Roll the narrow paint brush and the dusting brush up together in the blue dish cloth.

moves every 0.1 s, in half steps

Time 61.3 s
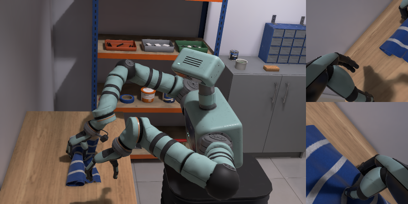C526 R446706544500600500401500485023t512517605i518552606m504552606e484643619 L476682488500600500599500515063t512499604i518423605m503423605e558645445

hold
R499488502
R496474502
R489454501t502518496
R482438500
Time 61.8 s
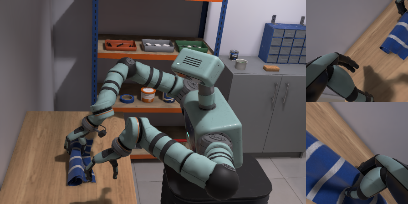C526 R443699544500600500401500485022t512517605i518552606m504552606e485641619 L476682488500600500599500515063t512499604i518423605m503423605e558645445

R470432498
R460438495
R453454494
R453472494
R464496496
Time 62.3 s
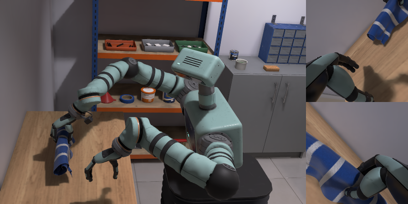C526 R431688542500600500401500485022t512517605i518552606m504552606e487639614 L476682488500600500599500515063t512499604i518423605m503423605e558645445

R480516499
R505528504
R528534507
R544532510
R553530511
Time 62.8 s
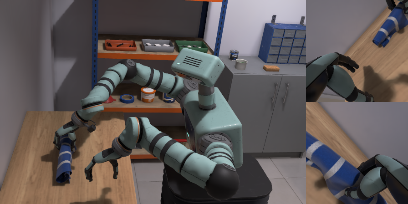C526 R436697543500600500401499485022t512517605i518552606m504552606e486641616 L476682488500600500599500515063t512499604i518423605m503423605e558645445

R558528512e493504520
R553526511
R542524509
R530520507
R519516505
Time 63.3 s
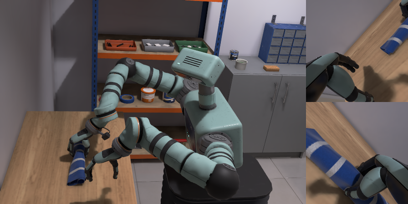C526 R448704544499600500401499485022t512517605i518552606m504552606e485641620 L476682488500600501599500515063t512499604i518423605m503423605e558645445

R512512505
R506506502t501510498i500497499m500501499
Rt501496500i500512500m500514500
Rt501487499i500521499m500521499
Rt501484500i499523499
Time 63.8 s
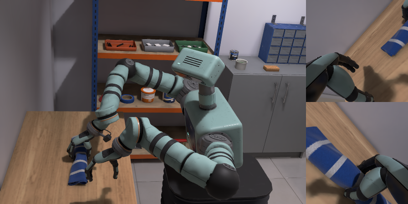C526 R448706544500600500401500485043t513511605i518566606m504568606e485642620 L476682488500600500599500515063t512499604i518423605m503423605e558645445

Ri500514499m500512499
Rt500495500
hold
hold
R503494503
R503488503
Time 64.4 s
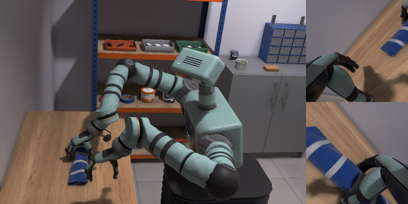C526 R448706544500600500401500485060t513503605i518576605m504575605e485642620 L476682488500600500599500515063t512499604i518423605m503423605e558645445

R502476504
R502462507
R506446515
R509432526
R514426548
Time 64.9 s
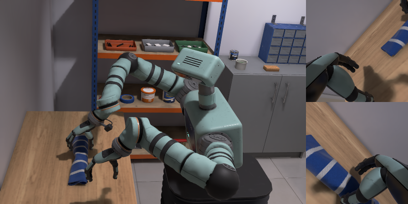C526 R449694547500600500401500485060t513503605i518576605m504575605e487635624 L476682488500600501599500515063t512499604i518423605m503423605e558645445

R520430569
R523444585
R525458594
R527470598
R527480598
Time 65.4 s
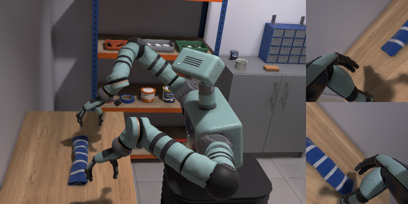C526 R456681570499600499401499485060t513503605i518576605m504575605e494627647 L476682488500600501599500515063t512499604i518423605m503423605e558645445

R525490591
R523494579
R517498561
R512498542
R508498522
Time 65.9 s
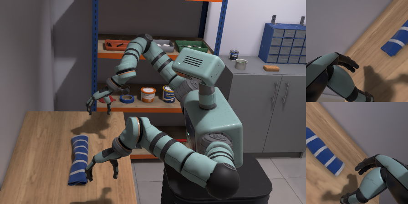C526 R461680589499600499401499485060t513503605i518576605m504575605e502627665 L476682488500600500599500515063t512499604i518423605m503423605e558645445

hold
hold
hold
hold
hold
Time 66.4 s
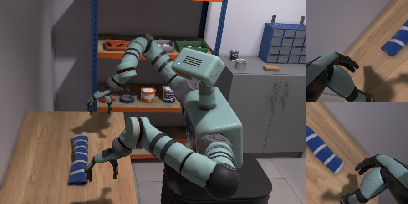C526 R461680589500600500401500485060t513503605i518576605m504575605e502627666 L476682488500600500599500515063t512499604i518423605m503423605e558645445

hold
hold
hold
hold
hold
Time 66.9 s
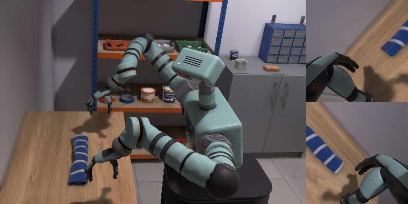C526 R461680589500600500401500485060t513503605i518576605m504575605e502627666 L476682488500600500599500515063t512499604i518423605m503423605e558645445

done
